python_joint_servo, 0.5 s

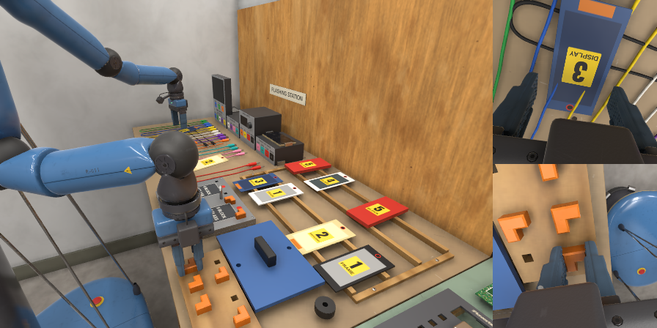R joints 39 -11 111 0 -101 59, 306 -396 15, 0 0 -100, -99 13 0, 23. L joints 27 41 40 0 -82 -21, 591 480 24, 0 0 -100, 11 -99 0, 78. Torso joints 688. Base. Camera 196 -800 405, 46 78 -42, 85 -52 -2
right.servo_j([0.675, -0.184, 1.945, 0.001, -1.762, 1.025])
right.gripper.move(0.023)
left.servo_j([0.477, 0.722, 0.704, 0.002, -1.430, -0.367])
left.gripper.move(0.078)
torso.move(0.688)
base.move(0.000, 0.000, 0.000)

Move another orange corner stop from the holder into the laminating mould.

right.servo_j([0.616, -0.201, 2.030, 0.001, -1.829, 0.780])
right.gripper.move(0.012)
left.servo_j([0.477, 0.723, 0.702, 0.002, -1.429, -0.368])
